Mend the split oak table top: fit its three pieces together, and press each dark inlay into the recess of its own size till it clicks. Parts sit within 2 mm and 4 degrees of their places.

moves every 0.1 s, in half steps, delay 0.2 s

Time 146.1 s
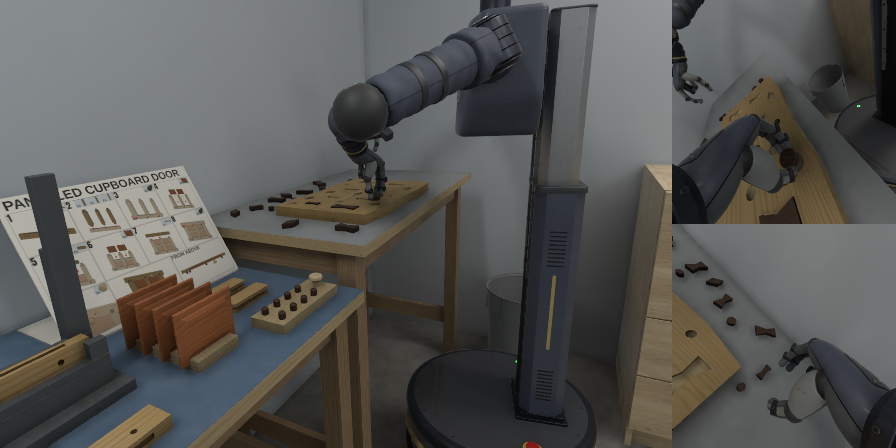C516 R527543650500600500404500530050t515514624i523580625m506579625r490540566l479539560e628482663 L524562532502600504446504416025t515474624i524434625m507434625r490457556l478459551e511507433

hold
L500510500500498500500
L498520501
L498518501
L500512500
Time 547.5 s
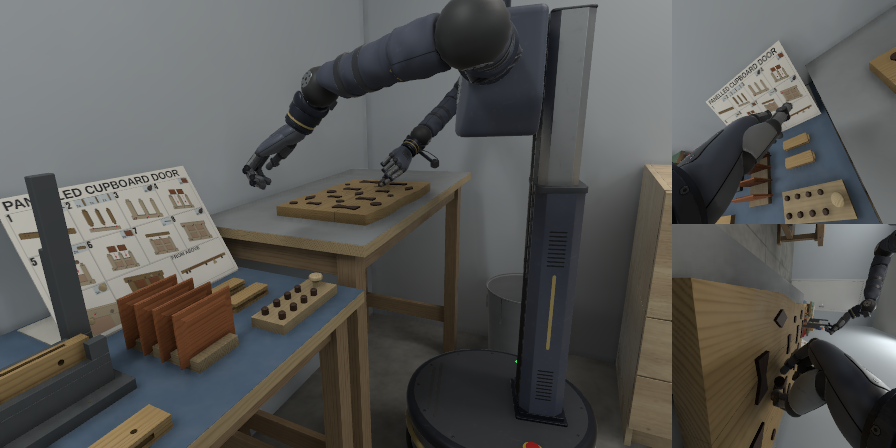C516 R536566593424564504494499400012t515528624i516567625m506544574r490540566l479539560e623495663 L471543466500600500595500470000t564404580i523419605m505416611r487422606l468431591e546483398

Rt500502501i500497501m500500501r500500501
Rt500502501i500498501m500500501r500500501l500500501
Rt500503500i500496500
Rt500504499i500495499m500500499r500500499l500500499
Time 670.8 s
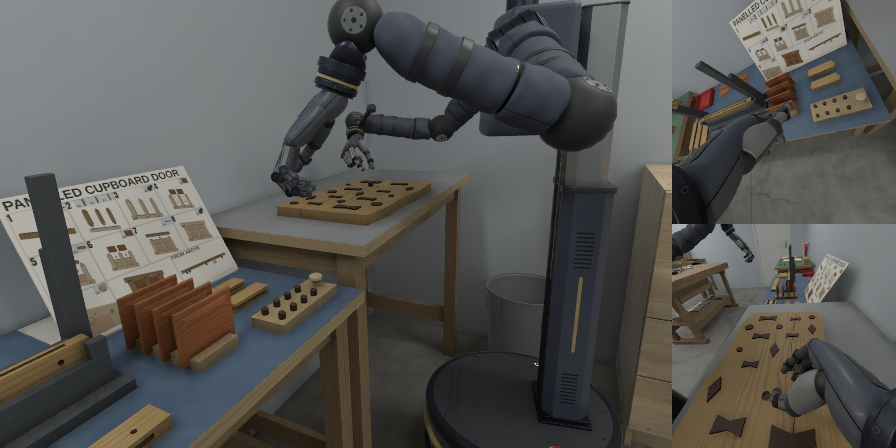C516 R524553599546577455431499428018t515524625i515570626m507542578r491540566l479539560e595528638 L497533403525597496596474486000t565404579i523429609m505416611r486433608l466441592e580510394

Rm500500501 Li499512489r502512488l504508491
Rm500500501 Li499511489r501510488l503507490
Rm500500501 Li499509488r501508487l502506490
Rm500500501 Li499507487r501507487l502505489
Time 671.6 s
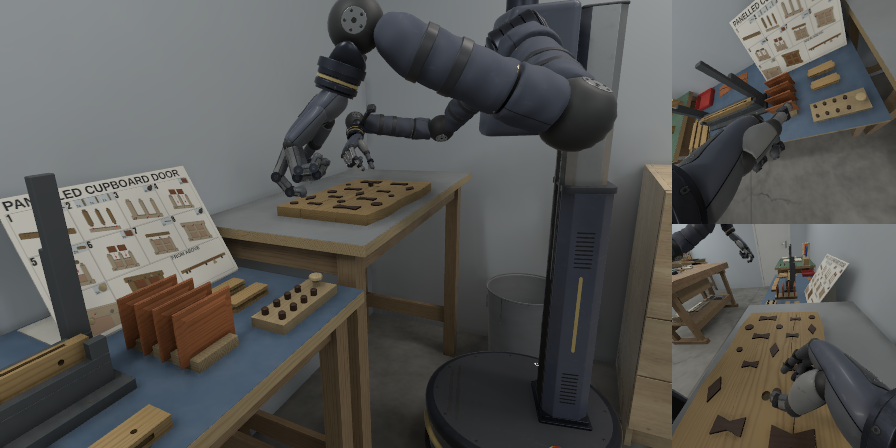C516 R524553599546577455431499428017t515524625i515570626m507542580r491540566l479539560e595528638 L497533403525597496596474486000t565404579i520459579m505416611r490462576l475461566e580510394

Li500498494r500499491l500501495e495508503
Rm499509513 Li500497496e491518508
Rm500511512 Le489524512
Rm500513512 L497500509
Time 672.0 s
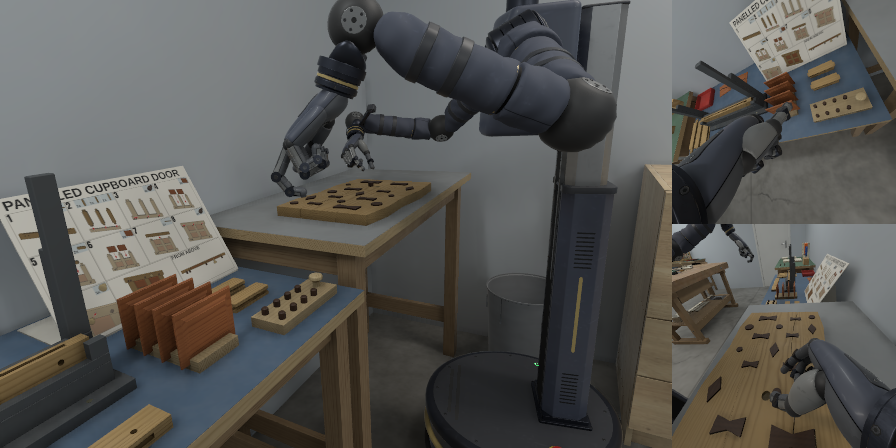C516 R524553599546577455431499428020t515524625i515570626m505547591r491540566l479539560e595528638 L497533403525597496596474486000t565404579i520460566m505416611r490463561l476462555e579511395

Rm500514511 L491502534500502500500
Rm500516510 L483504561501506502500
Rm500517508 L477506585501508502500
Rm500518507 L471508598499508503500
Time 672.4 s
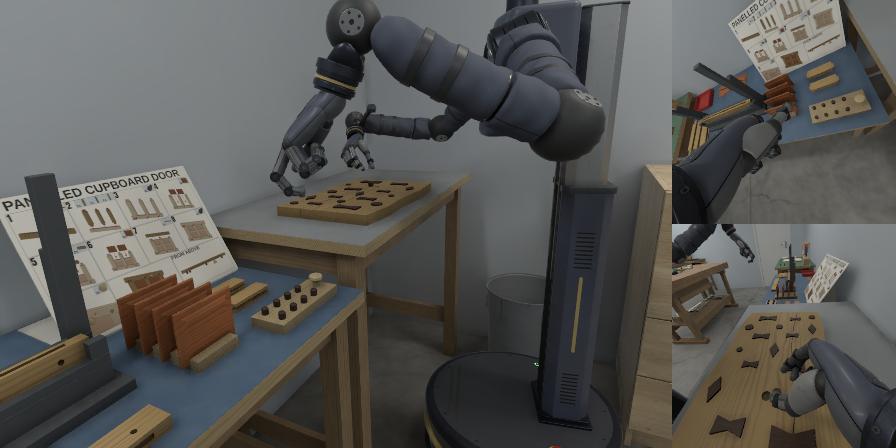C516 R524553599545577455431499428027t515524625i515571626m505560605r491540566l479539560e595528638 L496533406525597496595474485000t565404579i520458564m505416611r490462559l476463555e577514396

Rm500519505 L470508603501508504500
Rm500520503 L471506598502508503500
Rm500521501 L477506585502508503500
Rm500521499 L479506574502506503500
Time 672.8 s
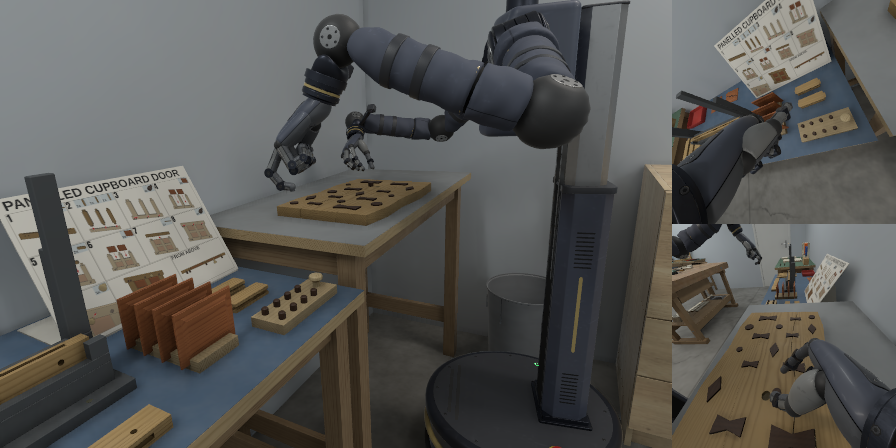C516 R524553599546577455431499428038t515524625i515570626m505583616r491540566l479539560e595528638 L490535427524597494595476479000t565404579i520458564m505416611r490462559l476463555e571508395

Rm500521497 L482506567504506502500e462454504
Rm500516498 L485504565e462500515
Rm500512499 L487504564501504502500
Rm500509499 L488504565501506502500
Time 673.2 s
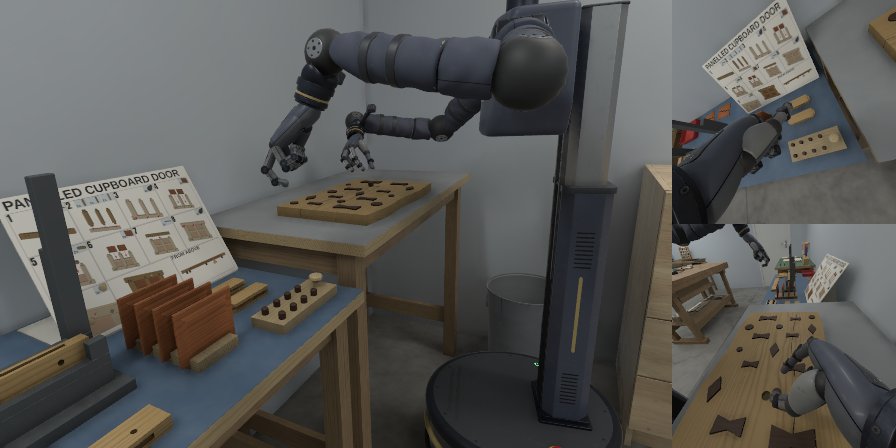C516 R524553599546577455431499428052t515524625i515570626m505611616r491540566l479539560e595528638 L485536443522597494594477474000t565404579i520458564m505416611r490462559l476463555e562496395

Rm500508499 L495506580501508502500
Rm500508499 L504506598501510502500
Rm500507499 L514504606500512500500
Rm500507499 L523504604500512500500
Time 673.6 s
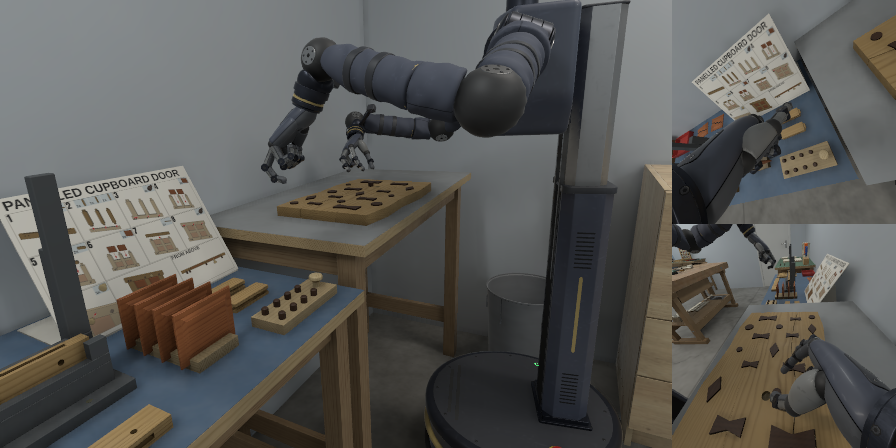C516 R524553599546577455431499428059t515524625i515570626m504625614r491540566l479539560e595528638 L483537459521597493593478470000t565404579i520458564m505416611r490462559l476463555e552506402

Rm500507498 L532506601500512500500
Rm500507498 L540506598499510498500
Rm500507497 L540504598501510497500
Rm500507497 L541504600501512497500
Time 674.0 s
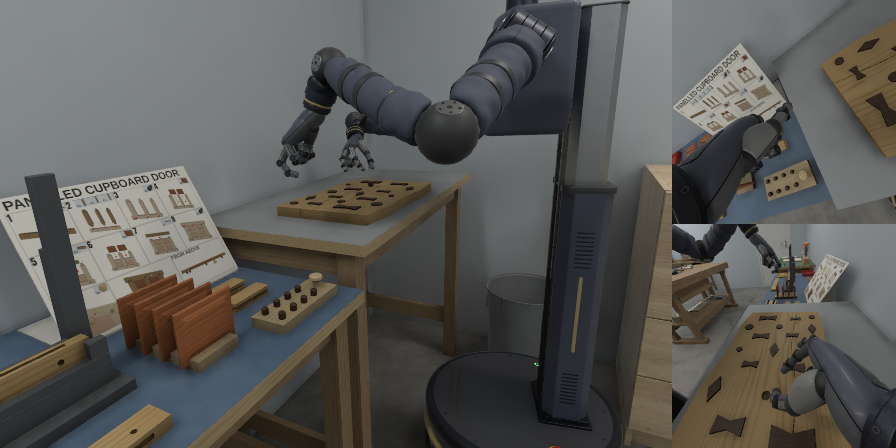C516 R524553599546577455431499428064t515524625i515570626m504636613r491540566l479539560e595528638 L488539482520597491590478462000t565404579i520458564m505416611r490462559l476463555e542516415

Rm500507496 L541506600499512498500
Rm500507496 L541508600499512498500e458508568
Rm500506495 L542508597501512497500e459498565
Rm500506495 L542510597501512497500e462492566
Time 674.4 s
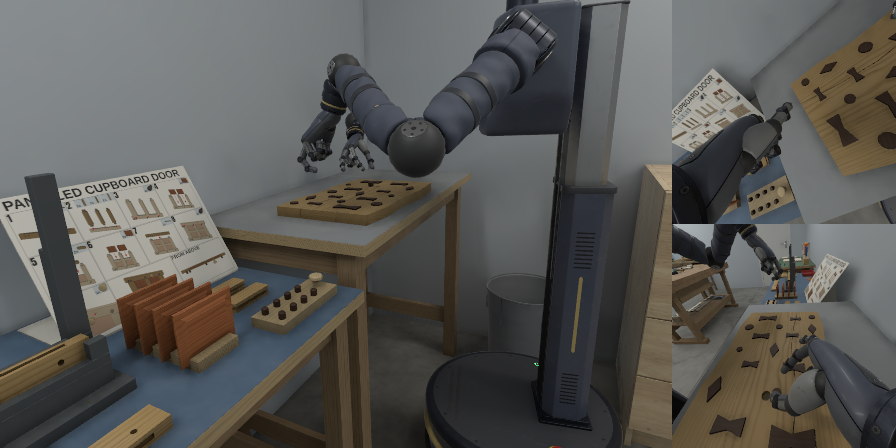C516 R524553599546577455431499428069t515524625i515570626m504645608r491540566l479539560e595528638 L497540504521597489586476454000t565404579i520458564m505416611r490462559l476463555e533523431

L544516596499512498500e468498571
L545520595499512498500e478510579
L547524594501512497500
L549524592501512497500
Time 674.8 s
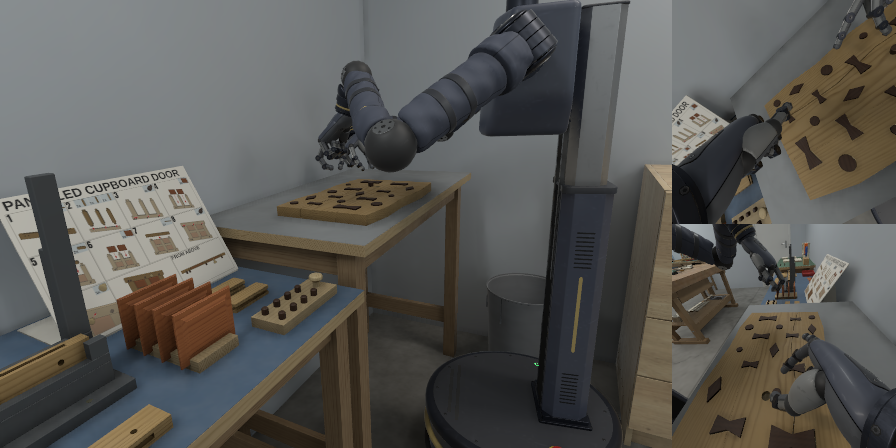C516 R524553599545577455431499428073t515524625i515570626m504654602r491540566l479539560e595528638 L506542525521597486581474447000t565404579i520458564m505416611r490462559l476463555e524522446

L549528590499512498500
L548532588499512498500
L546540585499512498500
L543548577499510498500e507508562
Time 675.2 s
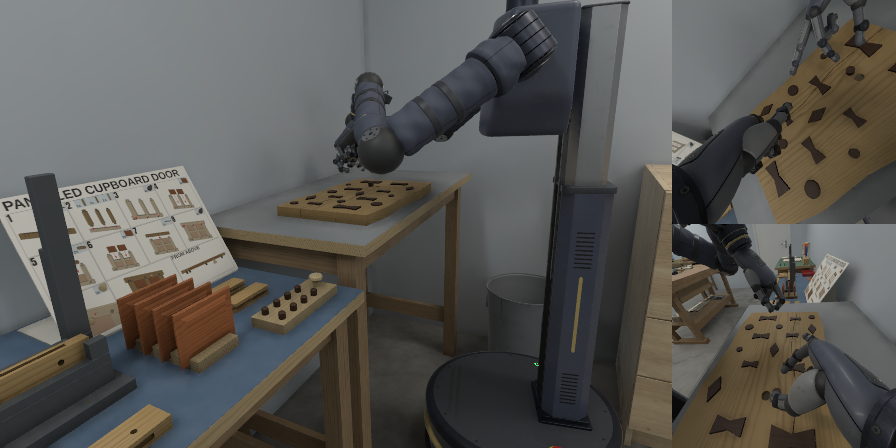C516 R524553599546577455431499428073t515524625i515570626m504654602r491540566l479539560e595528638 L517548546522596482575472440000t565404579i520458564m505416611r490462559l476463555e523526465

L530546550500506500500e499494532
L513536520e499496506
L502520503502502499500
L499508498
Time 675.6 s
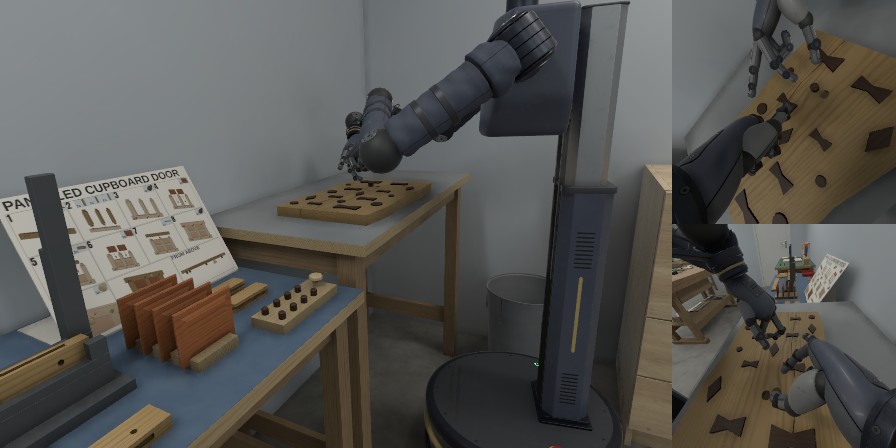C516 R524553600546577455431499428073t515524625i515570626m504654602r491540566l479539560e595528638 L526558562521595479570470435000t565404579i520458564m505416611r490462559l476463555e524528478

hold
hold
L500510500
L500520500
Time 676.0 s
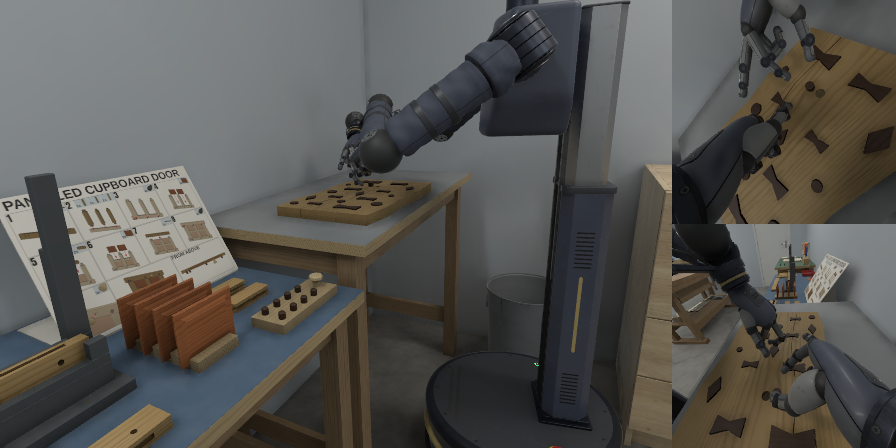C516 R524553599546577455431499428073t515524625i515570626m504654602r491540566l479539560e595528638 L526560562522595480569470434000t565404579i520458564m505416611r490462559l476463555e524528478

L501520497
L502516499
L502514499
L500510500
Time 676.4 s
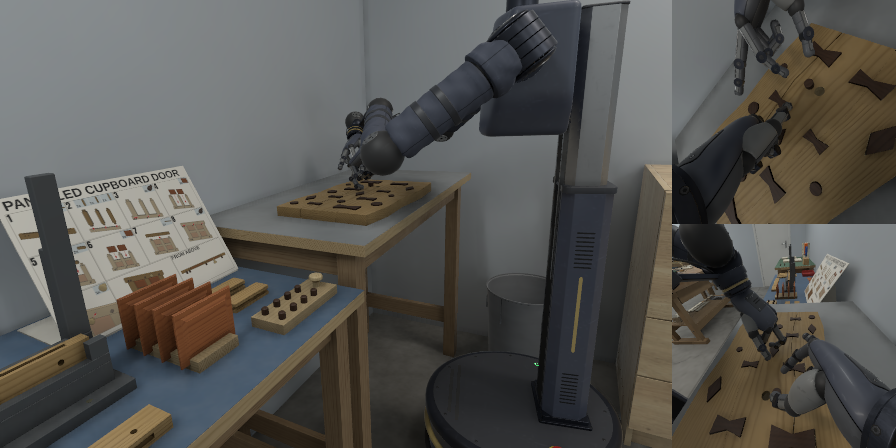C516 R524553599546577455431499428073t515524625i515570626m504654602r491540566l479539560e595528638 L526564562522595480569470434000t565404579i520458564m505416611r490462559l476463555e525529477

L500506500
L500504500
hold
L502502499
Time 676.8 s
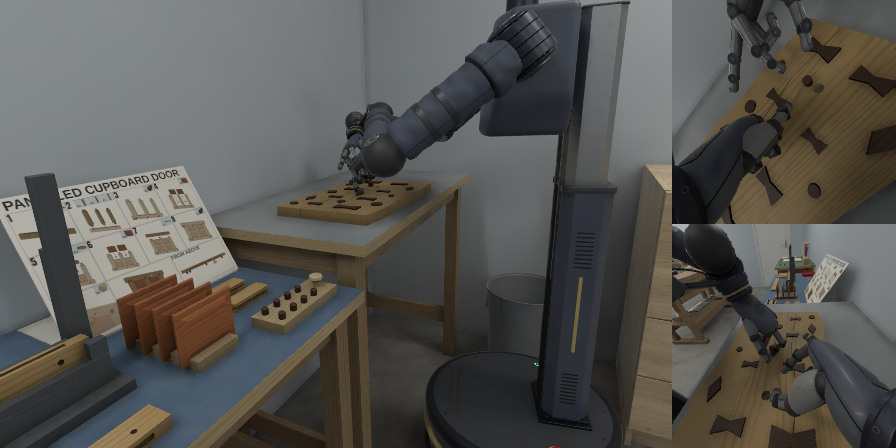C516 R524553599546577455431499428073t515524625i515570626m504654602r491540566l479539560e595528638 L526566562522595480569470434000t565404579i520458564m505416611r490462559l476463555e525530477

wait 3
L502504499
L502508499
L502508499
L502510499
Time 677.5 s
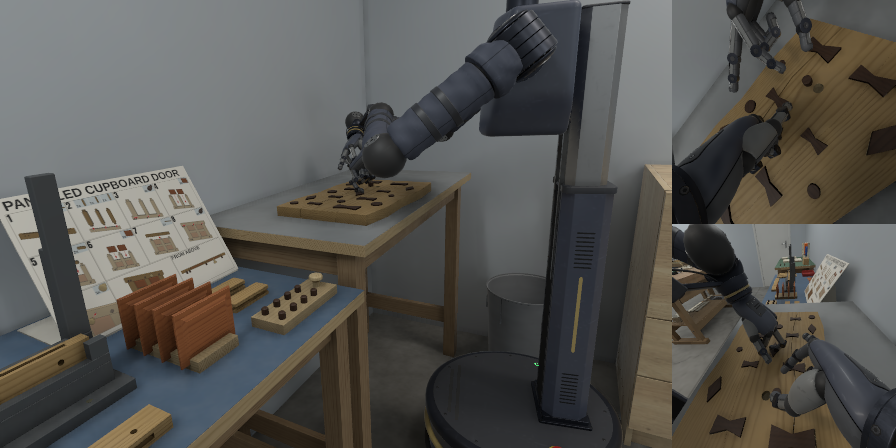C516 R524553599546577455431499428073t515524625i515570626m504654602r491540566l479539560e595528638 L526566562521596480569471434000t565404579i520458564m505416611r490462559l476463555e526530477

L502510499499500498500
hold
Lm500499501
hold
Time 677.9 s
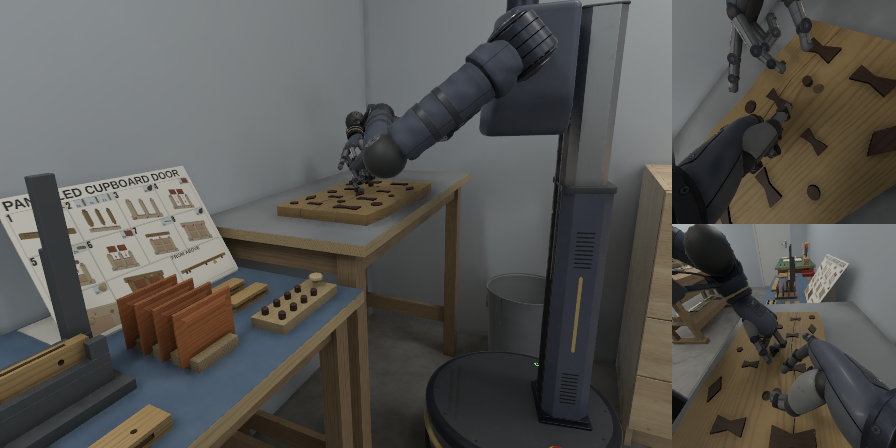C516 R524553599545577455431499428073t515524625i515570626m504654602r491540566l479539560e595528638 L526566562520596481570472434000t565404579i520458564m505417610r490462559l476463555e526531476

hold
L501512497
L501516497
L502518496
L502518496
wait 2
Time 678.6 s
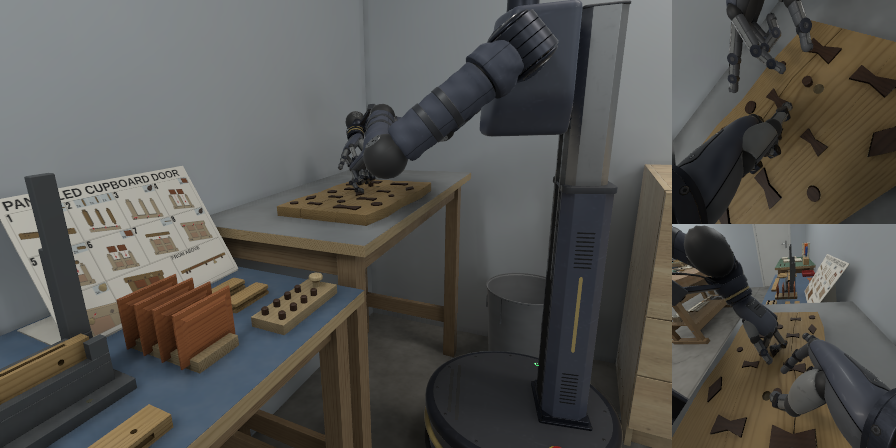C516 R524553599545577455431499428073t515524625i515570626m504654602r491540566l479539560e595528638 L526567562519596482570474434000t565404579i520458564m505418609r490462559l476463555e526531476

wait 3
L502522496
L502526496
L504528495
L504528495m500498502
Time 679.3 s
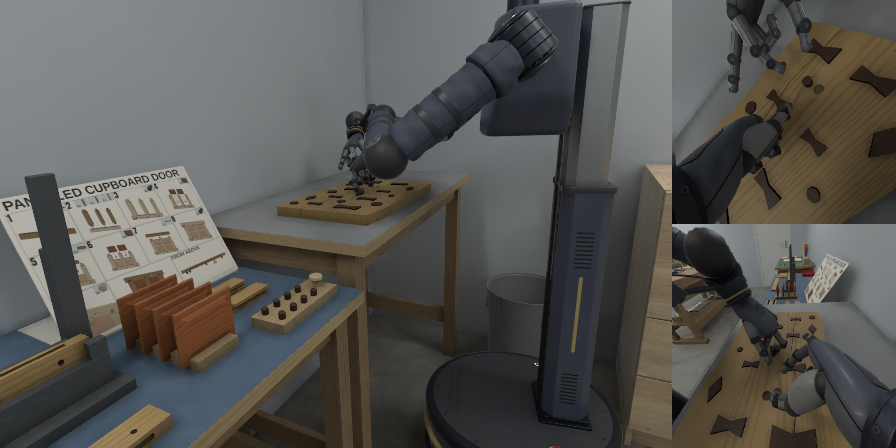C516 R524553599545577455431499428073t515524625i515570626m504654602r491540566l479539560e595528638 L526567563518597482570475434000t565404579i520458564m505419609r490462559l476463555e526531476

hold
hold
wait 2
Lm500498502
hold
